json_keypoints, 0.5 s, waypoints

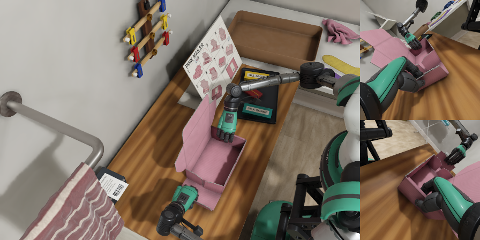R 459 -148 49, 0 0 -100, -14 99 0, 4, tips 15 38 124, 20 58 124, 4 55 125, -12 51 120, -28 56 109. L 501 189 73, -3 -35 -94, 8 93 -35, 0, tips 15 -37 124, 22 -49 125, 5 -50 124, -14 -50 122, -28 -51 110. Base. Camera 323 652 1195, 26 -56 -79, -93 -38 -4
{"right": {"points": [459.1, -148.7, 168.9, 460.6, -159.9, 48.9, 457.2, -136.4, 49.0], "thumb": [15.4, 37.7, 123.8], "index": [20.5, 58.2, 124.2], "middle": [3.9, 54.6, 124.8], "ring": [-12.1, 50.6, 119.7], "little": [-27.7, 56.0, 109.1]}, "left": {"points": [505.5, 231.6, 185.4, 502.3, 198.7, 69.7, 500.6, 180.1, 76.7], "thumb": [15.0, -36.8, 124.3], "index": [22.3, -48.6, 125.1], "middle": [4.8, -50.5, 123.8], "ring": [-13.6, -49.8, 122.4], "little": [-28.2, -50.6, 109.6]}, "base": [0.0, 0.0, 0.000]}

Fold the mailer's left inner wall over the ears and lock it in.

{"right": {"points": [459.8, -148.2, 164.1, 460.5, -157.6, 44.1, 457.6, -137.8, 44.2], "thumb": [15.4, 59.9, 114.7], "index": [20.0, 44.6, 118.4], "middle": [4.6, 49.7, 122.8], "ring": [-11.4, 46.5, 117.6], "little": [-27.6, 56.1, 109.1]}, "left": {"points": [499.6, 155.6, 211.8, 499.5, 163.3, 91.6, 497.9, 143.4, 92.0], "thumb": [18.0, -65.8, 111.0], "index": [19.0, -33.8, 117.8], "middle": [4.2, -48.0, 121.9], "ring": [-10.6, -40.8, 118.4], "little": [-27.0, -47.3, 108.3]}, "base": [-0.1, -0.1, 0.000]}
